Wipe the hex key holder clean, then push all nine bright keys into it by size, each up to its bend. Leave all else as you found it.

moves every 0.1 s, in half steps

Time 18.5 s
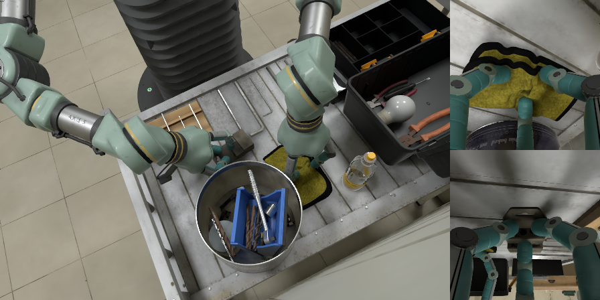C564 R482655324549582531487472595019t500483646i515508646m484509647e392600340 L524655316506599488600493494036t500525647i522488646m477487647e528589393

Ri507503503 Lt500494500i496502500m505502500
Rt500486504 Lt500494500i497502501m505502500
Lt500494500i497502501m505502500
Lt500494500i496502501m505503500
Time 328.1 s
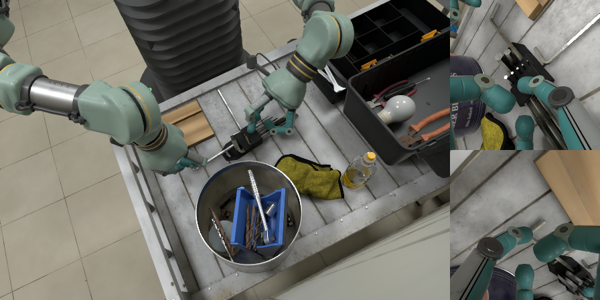C564 R459650315507600505566492575009t500501647i516509610m484509609e389580336 L499651337437564457473534590010t500499646i516490608m484490609e537635429

R502510500
R504522500
R504530502500502498500
R504530502 Lt500525510
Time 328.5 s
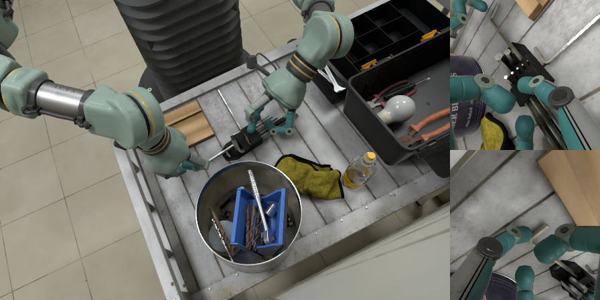C564 R459654315507600505566491575009t500500647i516509608m484509608e390582336 L499651337437564457473534590010t500499646i516490608m484490609e537635429

R508520503
R513508507
R517500512
R520500514
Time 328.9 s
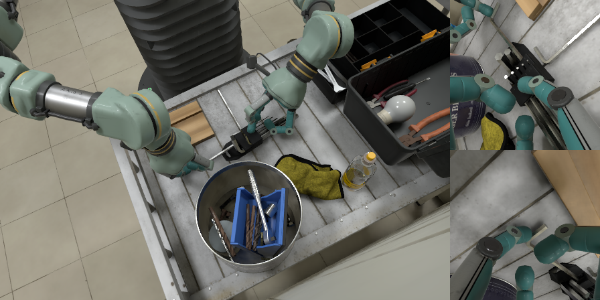C564 R461656316508600505566491574009t500500647i516509608m484509608e391584336 L499651337437564457473534590010t500499646i516490608m484490609e537635429

R520500514
R517500512
R513500511
Rt500501499
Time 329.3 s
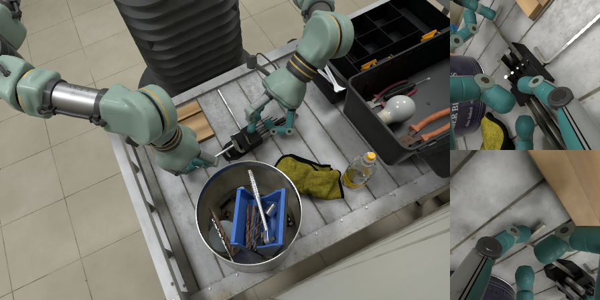C564 R464656318508600505566491574010t500499647i516509608m484509608e393584336 L499651337437564457473534590010t500499646i516490608m484490609e537635429

Rt500502499
hold
hold
R507500505500506496500
R513500511501510492500t500502499
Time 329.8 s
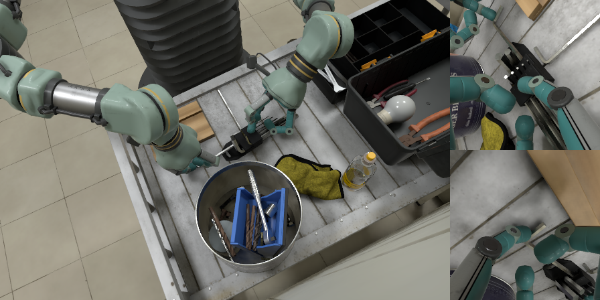C564 R464656318508600505567491574010t500499647i516509608m484509608e394585336 L499651337437564457473534590010t500499646i516490608m484490609e537635429

R520500516501516486500
R524500520500518484500t500503499
R528500521500520484500
R528500521500520484500t500502499
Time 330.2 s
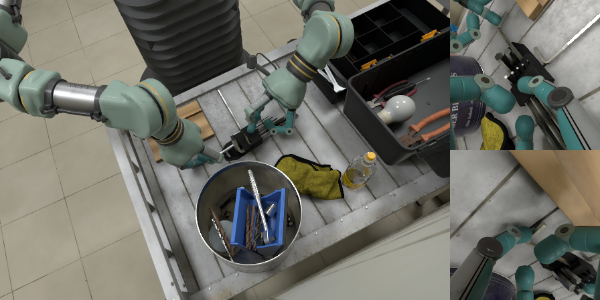C564 R468656321517598504573485566010t500501647i516509608m484509608e391588337 L499651337437564457473534590010t500499646i516490608m484490609e537635429

R528498521500520482500
R526500521500520482500
R524498520500518484500
R522498516501516486500
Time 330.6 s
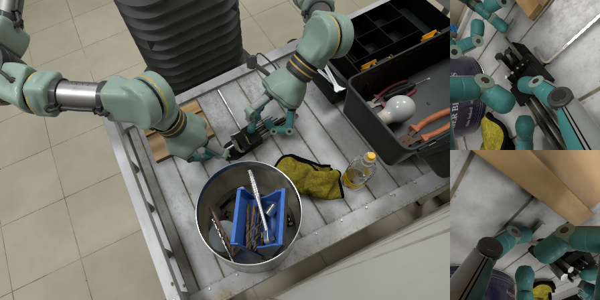C564 R473656324528596501579477557010t500501647i516509608m484509608e389592338 L499651337437564457473534590010t500499646i516490608m484490609e537635429

R515498511
Rt500501499
hold
hold
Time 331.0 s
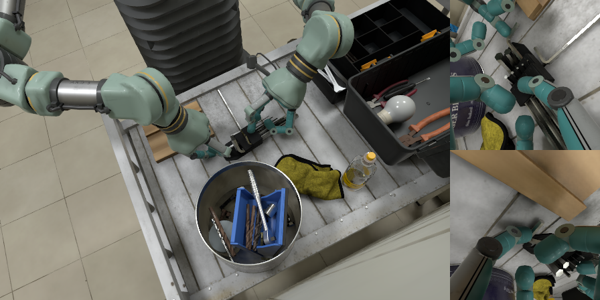C564 R475656325531595500580473554010t500501646i516509608m484509608e388594339 L499651337437564457473534590010t500499646i516490608m484490609e537635429

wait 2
R496498502
R490498503t500501500
R490498505
R493500507t500500501
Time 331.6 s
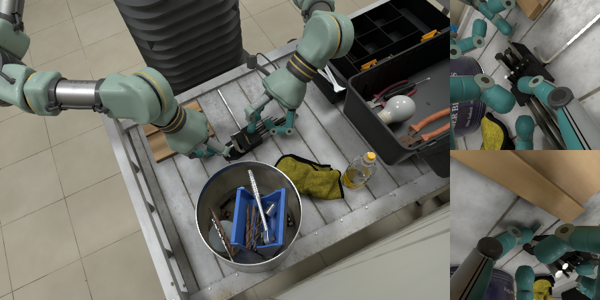C564 R474656326531595500580473554010t500501646i516509608m484509608e387594339 L499651337437564457473534590010t500499646i516490608m484490609e537635429

R501500508t500499501
R507498509
R515498513t500499500
R518498514
